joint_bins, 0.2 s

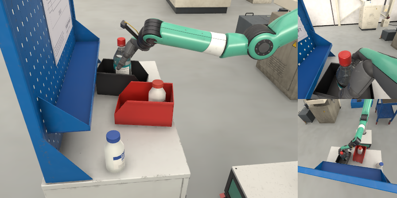R joints 9 49 50 -42 -76 111, 886 -277 151, 53 -15 -83, -29 -96 -1, 88, tips 21 4 153, 30 112 155, 5 112 155. Camera 905 718 631, -11 -82 -57, -99 12 2

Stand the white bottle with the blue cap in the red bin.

128 123 143 129 120 121 205 128 125 128 128 131 128 128 131 128
